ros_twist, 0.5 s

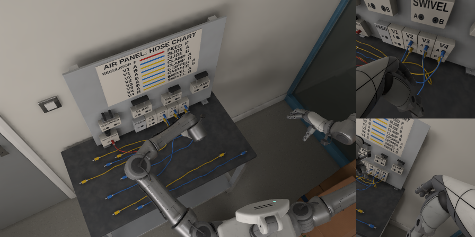R 455 -298 396, 16 24 -96, 94 27 22, 104, tips 9 -10 133, 25 112 135, 6 113 135, -11 113 131. L 647 125 142, 23 -52 -82, -50 -79 36, 12, tips 16 -30 122, 18 -71 123, 7 -47 80, -11 -44 71. Base. Camera -90 383 1598, 49 -11 -87, -17 -98 2

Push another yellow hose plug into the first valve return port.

right_twist: {linear: {x: 0.000, y: -0.001, z: 0.000}, angular: {x: 0.00, y: 0.00, z: 0.00}}
right_gripper: {position: 0.104}
right_thumb: {thumb_x: 0.000, thumb_y: 0.000, thumb_z: 0.000}
right_index: {index_x: 0.000, index_y: 0.000, index_z: 0.000}
right_middle: {middle_x: 0.000, middle_y: 0.000, middle_z: 0.000}
right_ring: {ring_x: 0.000, ring_y: 0.000, ring_z: 0.000}
left_twist: {linear: {x: -0.090, y: -0.116, z: -0.035}, angular: {x: 0.25, y: -0.16, z: -0.62}}
left_gripper: {position: 0.012}
left_thumb: {thumb_x: 0.000, thumb_y: 0.000, thumb_z: 0.000}
left_index: {index_x: 0.000, index_y: 0.000, index_z: 0.000}
left_middle: {middle_x: 0.000, middle_y: 0.000, middle_z: 0.000}
left_ring: {ring_x: 0.000, ring_y: 0.000, ring_z: 0.000}
cmd_vel: {linear: {x: 0.000, y: 0.000}, angular: {z: 0.000}}
